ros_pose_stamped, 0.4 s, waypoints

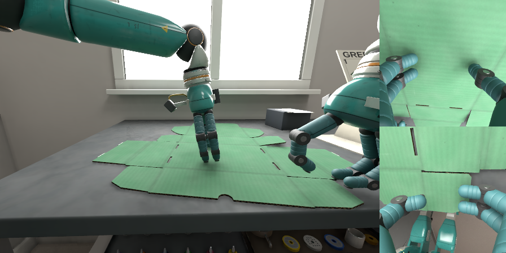R 416 -180 22, 1 28 -96, -4 -96 -28, 39, tips 0 -29 129, 12 27 130, -12 27 130. L 528 -8 20, -3 -20 -98, 100 -1 -3, 70, tips 0 45 144, 12 -42 145, -12 -43 145. Base. Camera 189 9 152, 97 9 -23, 9 -100 0
right_pose: {position: {x: 0.4161, y: -0.1799, z: 0.0219}, orientation: {x: -0.989, y: 0.019, z: -0.003, w: 0.144}}
right_gripper: {position: 0.0390}
right_thumb: {thumb_x: 0.0000, thumb_y: -0.0292, thumb_z: 0.1295}
right_index: {index_x: 0.0115, index_y: 0.0268, index_z: 0.1303}
right_middle: {middle_x: -0.0115, middle_y: 0.0270, middle_z: 0.1303}
left_pose: {position: {x: 0.5278, y: -0.0079, z: 0.0197}, orientation: {x: 0.705, y: 0.702, z: -0.082, w: 0.062}}
left_gripper: {position: 0.0696}
left_thumb: {thumb_x: 0.0000, thumb_y: 0.0445, thumb_z: 0.1441}
left_index: {index_x: 0.0115, index_y: -0.0416, index_z: 0.1451}
left_middle: {middle_x: -0.0115, middle_y: -0.0428, middle_z: 0.1451}
base: {forward: 0.0000, left: 0.0000, turn_left: 0.000}

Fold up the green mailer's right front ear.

right_pose: {position: {x: 0.4162, y: -0.1882, z: 0.0187}, orientation: {x: -0.993, y: 0.020, z: 0.001, w: 0.117}}
right_gripper: {position: 0.0396}
right_thumb: {thumb_x: 0.0000, thumb_y: -0.0287, thumb_z: 0.1297}
right_index: {index_x: 0.0115, index_y: 0.0272, index_z: 0.1309}
right_middle: {middle_x: -0.0115, middle_y: 0.0277, middle_z: 0.1305}
left_pose: {position: {x: 0.5296, y: -0.0071, z: 0.0064}, orientation: {x: 0.705, y: 0.702, z: -0.074, w: 0.072}}
left_gripper: {position: 0.0666}
left_thumb: {thumb_x: 0.0000, thumb_y: 0.0435, thumb_z: 0.1441}
left_index: {index_x: 0.0115, index_y: -0.0360, index_z: 0.1476}
left_middle: {middle_x: -0.0115, middle_y: -0.0425, middle_z: 0.1459}
